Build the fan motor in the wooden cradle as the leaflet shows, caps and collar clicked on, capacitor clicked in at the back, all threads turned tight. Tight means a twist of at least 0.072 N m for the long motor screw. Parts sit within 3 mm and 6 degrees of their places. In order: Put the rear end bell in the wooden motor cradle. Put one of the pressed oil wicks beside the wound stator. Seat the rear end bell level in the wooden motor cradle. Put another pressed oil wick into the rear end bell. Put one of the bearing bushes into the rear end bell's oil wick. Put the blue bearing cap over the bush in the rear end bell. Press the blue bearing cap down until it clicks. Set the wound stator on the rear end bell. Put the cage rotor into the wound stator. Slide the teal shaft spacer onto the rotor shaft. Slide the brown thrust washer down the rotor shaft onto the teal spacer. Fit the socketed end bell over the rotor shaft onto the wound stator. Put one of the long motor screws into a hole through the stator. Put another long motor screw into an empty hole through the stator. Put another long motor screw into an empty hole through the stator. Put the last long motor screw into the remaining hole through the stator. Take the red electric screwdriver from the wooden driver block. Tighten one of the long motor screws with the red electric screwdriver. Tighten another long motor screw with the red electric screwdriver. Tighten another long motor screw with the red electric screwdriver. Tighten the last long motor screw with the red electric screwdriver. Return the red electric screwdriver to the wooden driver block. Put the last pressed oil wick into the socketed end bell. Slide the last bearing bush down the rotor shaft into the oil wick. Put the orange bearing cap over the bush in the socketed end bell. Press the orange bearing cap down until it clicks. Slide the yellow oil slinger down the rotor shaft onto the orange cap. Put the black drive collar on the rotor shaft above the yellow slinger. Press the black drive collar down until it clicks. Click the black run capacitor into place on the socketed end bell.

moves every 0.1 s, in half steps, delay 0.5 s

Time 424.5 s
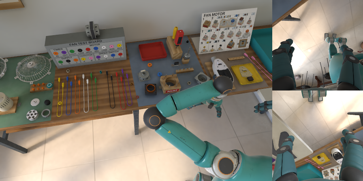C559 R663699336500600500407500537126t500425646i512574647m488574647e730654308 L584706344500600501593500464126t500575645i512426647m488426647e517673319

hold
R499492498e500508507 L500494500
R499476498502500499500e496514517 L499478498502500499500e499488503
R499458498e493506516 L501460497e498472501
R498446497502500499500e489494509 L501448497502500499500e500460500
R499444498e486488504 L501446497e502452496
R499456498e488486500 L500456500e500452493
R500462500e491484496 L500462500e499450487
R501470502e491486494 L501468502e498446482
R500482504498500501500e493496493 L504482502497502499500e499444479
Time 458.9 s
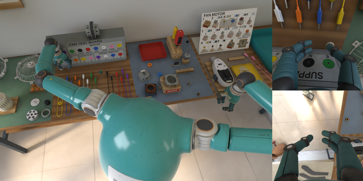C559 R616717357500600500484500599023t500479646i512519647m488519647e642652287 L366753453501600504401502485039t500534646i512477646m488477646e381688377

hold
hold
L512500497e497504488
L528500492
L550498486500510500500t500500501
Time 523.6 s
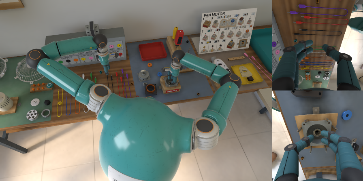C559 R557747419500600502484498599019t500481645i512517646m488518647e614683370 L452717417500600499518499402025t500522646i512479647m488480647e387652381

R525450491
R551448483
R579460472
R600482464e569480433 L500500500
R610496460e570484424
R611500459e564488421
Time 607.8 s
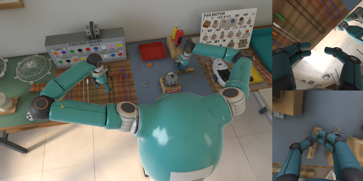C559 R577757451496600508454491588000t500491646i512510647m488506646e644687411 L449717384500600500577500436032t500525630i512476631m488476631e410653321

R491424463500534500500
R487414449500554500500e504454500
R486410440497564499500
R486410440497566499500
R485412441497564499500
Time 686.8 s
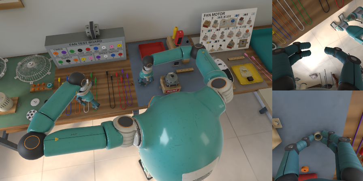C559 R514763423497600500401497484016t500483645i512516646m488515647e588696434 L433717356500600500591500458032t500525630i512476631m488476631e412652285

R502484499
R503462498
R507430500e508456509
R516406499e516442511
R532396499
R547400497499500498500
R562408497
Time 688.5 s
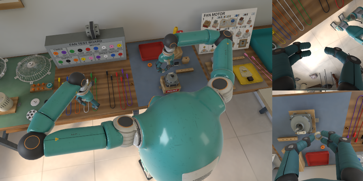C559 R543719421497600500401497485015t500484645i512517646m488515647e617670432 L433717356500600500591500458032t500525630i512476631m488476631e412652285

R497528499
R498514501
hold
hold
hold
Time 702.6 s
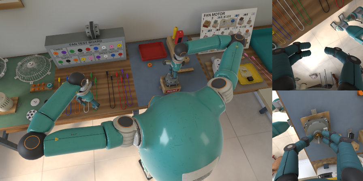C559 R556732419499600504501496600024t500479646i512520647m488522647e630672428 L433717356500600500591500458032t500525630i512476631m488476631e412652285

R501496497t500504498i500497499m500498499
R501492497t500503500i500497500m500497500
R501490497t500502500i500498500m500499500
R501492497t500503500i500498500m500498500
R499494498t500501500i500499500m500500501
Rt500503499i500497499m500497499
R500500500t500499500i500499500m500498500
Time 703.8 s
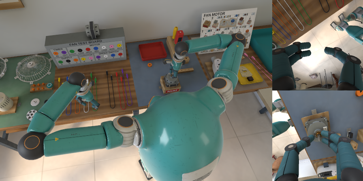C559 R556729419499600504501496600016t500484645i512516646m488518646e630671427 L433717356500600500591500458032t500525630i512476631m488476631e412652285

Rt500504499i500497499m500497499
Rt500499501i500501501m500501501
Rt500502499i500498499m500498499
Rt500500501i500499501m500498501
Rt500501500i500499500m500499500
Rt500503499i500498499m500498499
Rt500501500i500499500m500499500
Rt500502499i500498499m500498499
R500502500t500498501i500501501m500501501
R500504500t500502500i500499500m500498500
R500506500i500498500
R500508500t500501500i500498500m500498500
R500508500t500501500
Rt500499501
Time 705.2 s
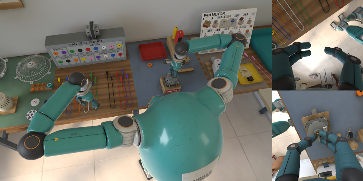C559 R556730419499600504501496600006t500489645i512511646m488512646e630671427 L433717356500600500591500458032t500525630i512476631m488476631e412652285

Rt500502500i500499500m500499500
Rt500499501i500500501
hold
hold
Rt500495500i500504500m500504501
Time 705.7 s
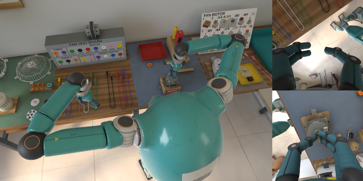C559 R557731419499600504501496600003t500490645i512510646m488510646e630672427 L433717356500600500591500458032t500525630i512476631m488476631e412652285

R499500498t500491500i500508500m500508501
hold
Rt500495500
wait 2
R500484500
R498466501m500501500
R496440505
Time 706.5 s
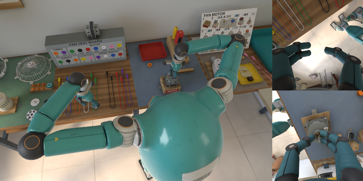C559 R556731419499600504501496600016t500482646i512516647m488515647e630672428 L433717356500600500591500458032t500525630i512476631m488476631e412652285

R491428512500494500500t500498500i500502500m500502500
R472454538500472500500e475482509
R448494565499446498500t500497500i500503500m500503500e454508521
R438522578499432498500e443526526
R438534578500432500500t500497500i500503500m500503500
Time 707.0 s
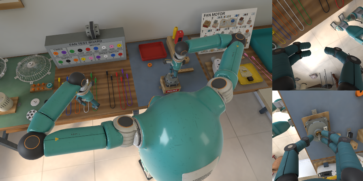C559 R556728419499600504501496600020t500481646i512518647m488518647e630670427 L434717356500600500591500458032t500525630i512476631m488476631e412652285

R440540577500432500500
R441542576500430500500t500497500i500503500m500503500
R443546575500430500500
R448554575502430499500t500497500i500503500m500503500
R453562572502430499500
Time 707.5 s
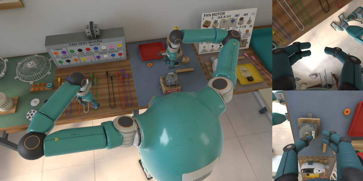C559 R547720431499600503468497595025t500478646i512520647m488520647e622669431 L433717356500600500591500458032t500525630i512476631m488476631e412652285

R461568569503430501500t500497499i500503499m500503499
R467576565503432501500t500498499
R475578555502436499500t500498500i500503500m500503500e452530499
R483564541502456499500i500502500m500502500e463522497
R492544529503478501500
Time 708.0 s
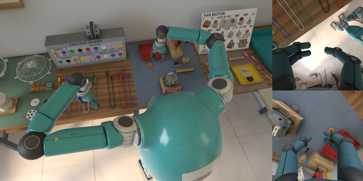C559 R533730449499600500422499563032t500475646i512524647m488524647e605678435 L433717356500600500591500458032t500525630i512476631m488476631e412652285

R497522514503492501500
R499510503
hold
hold
R502512499499500503500
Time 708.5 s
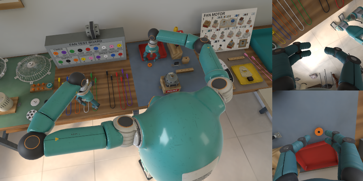C559 R524751467500600499400500505039t500471645i512527647m488527647e591686436 L433717356500600500591500458032t500525630i512476631m488476631e412653285

R501524497t500501500i500499500m500499500
R501538497499500503500
R500542496
R501536497501500502500t500504499i500497499m500497499
R499522498t500501500i500499500m500499500
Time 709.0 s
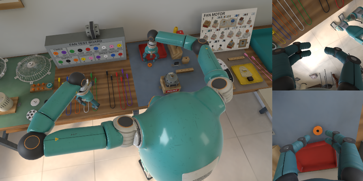C559 R524754468500600500400500501040t500471645i512528647m488528647e590688435 L433717356500600500591500458032t500525630i512476631m488476631e412652285

R500510500
R500504500
Rt500503500i500496500m500496500
Rt500504500i500495500m500495500
Rm500495500
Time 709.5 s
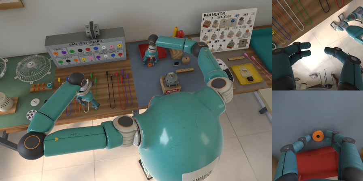C559 R524763468498600500400498501036t500473645i512526646m488526646e591693435 L433717356500600500591500458032t500525630i512476631m488476631e412653285

Rt500504500i500495500m500495500
Rt500504500i500495500m500495500
Rt500499500i500495500m500495500
Rt500502500i500499500m500499500
Rt500504499i500499499m500498499
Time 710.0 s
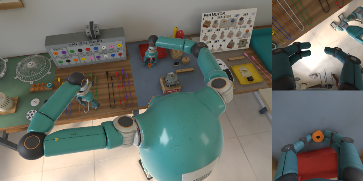C559 R524764468498600500400498501030t500475645i512523646m488523647e591693434 L434717356500600500591500458032t500525630i512476631m488476631e412652285

Rm500499499
Rt500505499i500497499m500497499
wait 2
R502486499
R502466496
R509436488500494500500
R517414475500486500500
R527408460498482501500e548448505
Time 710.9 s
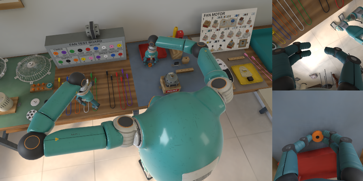C559 R524764468498600500400498501026t500477645i512520646m488520647e591693434 L434717356500600500591500458032t500525630i512476631m488476631e412653285

R537416446498482501500
R547426436500482500500
R552434428499482498500
R551440423497482499500
R553444422497482499500
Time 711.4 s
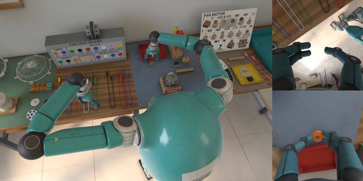C559 R526751465498600500400498496026t500477645i512520646m488519647e595687435 L433717356500600500591500458032t500525630i512476631m488476631e412652285

R555446421499482498500
R555446421499482498500e556460480
R553446422497482499500
R552454425497482499500
R546490434497486499500
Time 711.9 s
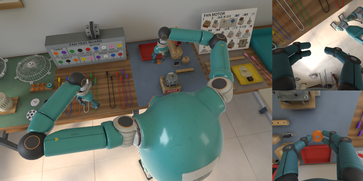C559 R538732447497600500402497480026t500477645i512520646m488519647e612677434 L434717356500600500591500458032t500525630i512476631m488476631e412653285

R535526450497490499500
R518548472
R506550491500498500500
R500540500
R498528501
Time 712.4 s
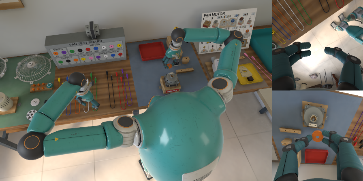C559 R552718427498600499407497463026t500477645i512520646m488519647e627667428 L433717356500600500591500458032t500525630i512476631m488476631e412652285

R500514500
hold
hold
hold
R500504500
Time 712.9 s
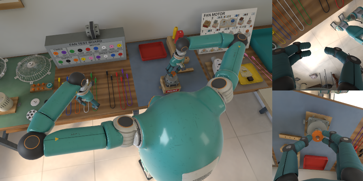C559 R557727420498600499409498459026t500477645i512520646m488519647e632671426 L433717356500600500591500458032t500525630i512476631m488476631e412652285

R498508501502500499500
R499512498
R499514498502500499500
R500514500
R500510500t500503499i500498499m500498499
Rt500501500i500499500m500499500
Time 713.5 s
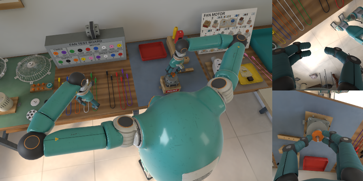C559 R557729420498600499409498459026t500477645i512520646m488519647e632672427 L433717356500600500591500458032t500525630i512476631m488476631e412652285

Rt500499500i500501500m500501500
Rt500498500i500502500m500502500
Rt500497500i500504500m500504500
Rt500496500i500505500m500505500
Rt500497500i500505500m500506500
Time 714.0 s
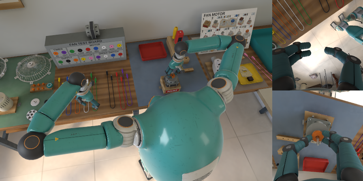C559 R557733420499600500409499459026t500477645i512520646m488519647e631674427 L433717356500600500591500458032t500525630i512476631m488476631e412652285

Rm500504500
hold
hold
hold
hold
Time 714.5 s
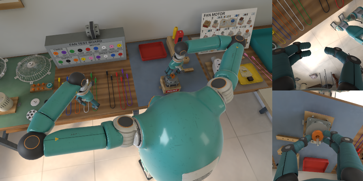C559 R556733420499600500409499459033t500473646i512523647m488523647e631674427 L433717356500600500591500458032t500525630i512476631m488476631e412652285

R500498500t500499500i500501500m500501500
R500494500t500497500i500504500m500504500
R500488500t500497500
R503486501t500497500
R513490506t500496500i500504500m500504500
R523496511
R533498515t500495500i500505500m500505500
R533500515
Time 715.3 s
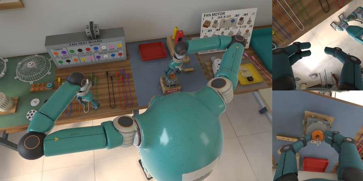C559 R556732420498600500409499459040t500471646i512528647m488528647e631673427 L433717356500600500591500458032t500525630i512476631m488476631e412652285

R521502511
R509506504
R503508501
R500510500
R500512500
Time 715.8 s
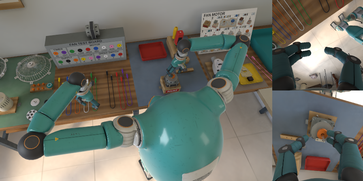C559 R561730422499600500409499459050t500466646i512533647m488533647e636671424 L433717356500600500591500458032t500525630i512476631m488476631e412652285

R500516500
R500520500
R503522501
Ri500502501
Ri500503502
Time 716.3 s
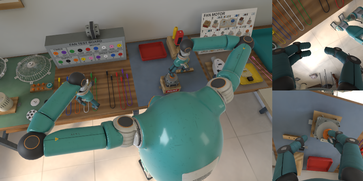C559 R564731423498600500409499459055t500463646i512535646m488535647e639671422 L433717356500600500591500458032t500525630i512476631m488476631e412652285

Ri500503502m500503502
Ri500504503
L498500504
R503506501m500504502e490496506 L486508508500496500500
R503490501i500505503 L470518516500488500500
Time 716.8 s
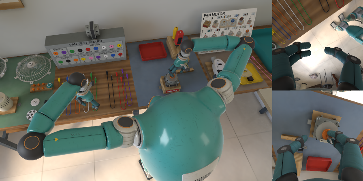C559 R564732423496600500409497459053t500463646i512534645m488534646e640671422 L433717356500600500591500458032t500525630i512476631m488476631e412652285

R500462500i500504502 L453528527500466500500
R500434500t500501500i500500499m500500499 L438536533500442500500
R509436506t500505499i500493498m500495499 L434542534500432500500
R520454513t500512498i500488497m500489498 L431542533501430502500
R532474518t500501500i500498500m500498500 L432542535499430503500
R539488521t500510498i500492499m500492499 L433542537498428501500
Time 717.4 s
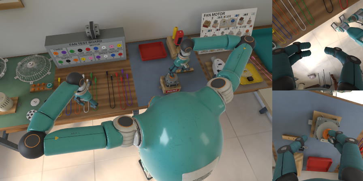C559 R564730423498600499409497459057t500463646i512538648m488537648e640670422 L429720358500600500593500464032t500525630i512476631m488476631e412653286

R541498521t500499501i500499501m500498501 L432544535500430500500
R542500519501500497500t500507499i500494499m500494499 L432542535501430502500
R545500512t500499501i500498500m500498500 L432544535499430503500
R545500508t500507499i500494499m500494499 L432544535499430503500e493524546
R547500504t500501501i500498501m500498501 L432544535498430501500e496526547
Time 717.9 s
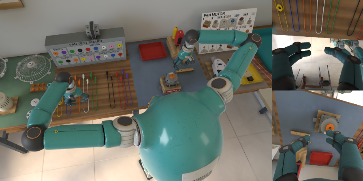C559 R569717426498600500409499459044t500470645i512531646m488531646e643663418 L411731368501600500596500526032t500525630i512476631m488476631e408659293

R547500499t500506499i500495499m500495499 L431540536501430502500
R545500496t500516494i500487496m500487496 L432544535500430500500
R543500494t500501500i500499500m500499500 L432546535498430501500
R535500495t500505499i500495499m500495499 L432544535498430501500
R522500498t500493504i500504503m500503503 L434540534499434503500
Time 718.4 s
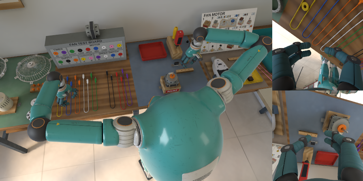C559 R581717429500600500409500459032t500476645i512525646m488525646e652659409 L392742377500600500560500580032t500525630i512476631m488476631e406667304

R511500498t500502500i500498500m500498500 L447534528501456502500
Rt500495502i500502501m500502501 L462524521501478502500
L479512511
Ri500502501m500502501
hold
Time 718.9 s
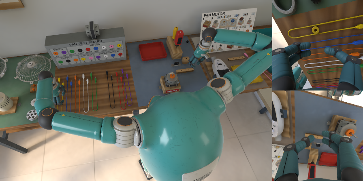C559 R592717428500600500409500459018t500483643i512518645m488518645e659653397 L374753386501600500499500600032t500525630i512476631m488476631e406678320

hold
L500504493497500499500
L499508484496500500500
L499516475493500500500
L498522471492500498500
